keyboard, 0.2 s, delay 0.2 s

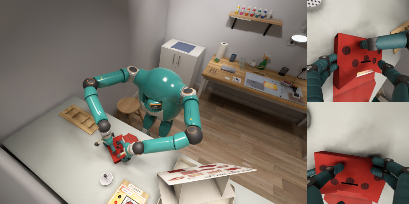R -232 939 517, 3 100 -4, -68 5 73, 57, tips 0 -39 138, 12 37 138, -12 34 137. L -151 919 489, -52 79 33, -42 -57 71, 90, tips 0 54 145, 12 -53 147, -12 -54 146. Base. Camera 981, 5 68 73, 100 -7 0

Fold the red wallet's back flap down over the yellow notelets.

R> z9 middle 0 1 0 L> x1
